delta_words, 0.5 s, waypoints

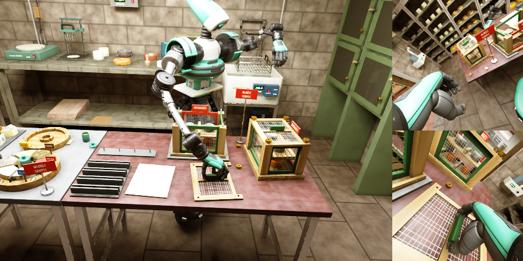R 104 740 958, 0 100 0, 99 0 11, 65, tips 15 7 124, 23 87 126, 3 87 125, -10 40 59, -21 40 53. L 498 382 1624, 0 100 0, -12 0 99, 32, tips 15 -24 124, 21 -70 125, 4 -70 125, -13 -71 122, -28 -73 109. Base. Camera 766, 2 47 88, 100 -3 0

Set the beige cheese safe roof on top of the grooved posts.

R up 20 away 1 tipaway 0 close 15t502512500i499493500m501498500r500500500l500500500 L right 0t500500500i500499500m500500500r500500500l500501500 B500500500
